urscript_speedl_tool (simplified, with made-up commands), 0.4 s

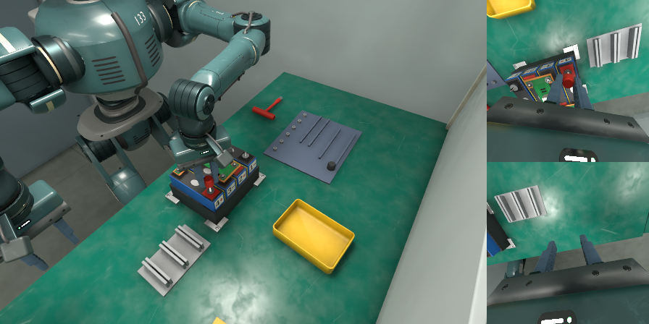R -335 434 210, 0 100 0, -59 0 -81, 46. L -98 476 391, 0 100 0, -91 0 -40, 21. Base. Camera 1425, -3 73 68, 100 4 0

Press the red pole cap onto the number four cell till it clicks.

right: speedl(in_tool([0.000, 0.000, 0.000, 0.00, 0.00, 0.00]), a=5)
right: rq_move(149)
left: speedl(in_tool([0.002, 0.000, 0.007, -0.01, 0.00, 0.01]), a=5)
left: rq_move(255)
set_base([0.000, 0.000, 0.000])
